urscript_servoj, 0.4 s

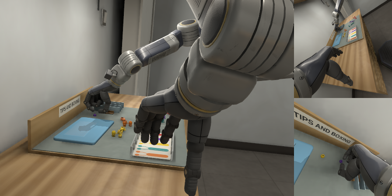R joints 34 89 -115 73 55 -47 77, 646 -229 23, 3 0 -100, 96 -26 3, 7, tips 17 31 106, 18 63 107, 6 43 74, -10 40 66, -22 39 59. L joints 16 107 113 90 -96 -115 -164, 349 393 145, 8 -18 -98, -40 89 -20, 96, tips 15 12 123, 21 -106 124, 4 -106 125, -13 -107 122, -28 -104 102. Torso joints 508. Base. Camera 358 780 313, 10 -97 -21, -99 -11 8
servoj([0.6009, 1.5570, -2.0100, 1.2722, 0.9620, -0.8288, 1.3401]) # right
rq_move(236) # right
set_thumb([0.017, 0.031, 0.106]) # right
set_index([0.018, 0.063, 0.107]) # right
set_middle([0.006, 0.043, 0.074]) # right
set_ring([-0.010, 0.040, 0.066]) # right
set_little([-0.022, 0.039, 0.059]) # right
servoj([0.2709, 1.8693, 1.9681, 1.5794, -1.6684, -2.0110, -2.8709]) # left
rq_move(0) # left
set_thumb([0.015, 0.012, 0.123]) # left
set_index([0.021, -0.106, 0.124]) # left
set_middle([0.004, -0.106, 0.125]) # left
set_ring([-0.013, -0.107, 0.122]) # left
set_little([-0.028, -0.104, 0.102]) # left
set_torso([0.508])
set_base([0.000, 0.000, 0.0000])

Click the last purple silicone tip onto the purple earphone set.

servoj([0.6085, 1.5470, -2.0168, 1.2601, 0.9504, -0.8067, 1.3212]) # right
rq_move(235) # right
set_thumb([0.017, 0.030, 0.106]) # right
set_index([0.018, 0.062, 0.107]) # right
set_little([-0.021, 0.040, 0.060]) # right
set_base([0.000, 0.000, 0.0003])
